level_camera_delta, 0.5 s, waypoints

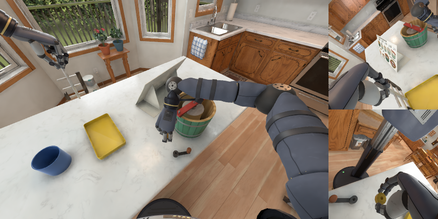R 23 483 278, 0 100 0, -31 0 -95, 23, tips 15 26 124, 24 63 126, 6 64 125, -10 43 56, -22 41 51. L -411 237 451, 0 100 0, -77 0 -63, 1, tips 16 -37 124, 24 -51 126, 7 -56 125, -10 -43 56, -22 -42 51. Base. Head -2 48. Camera 664, 0 74 67, 100 0 0

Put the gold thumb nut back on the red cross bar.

R534436578500469499485t501514497i499492498m499495498r500500500l501499501 L500500500500500500499t500485494i499503499m499512493r500501500l500500500
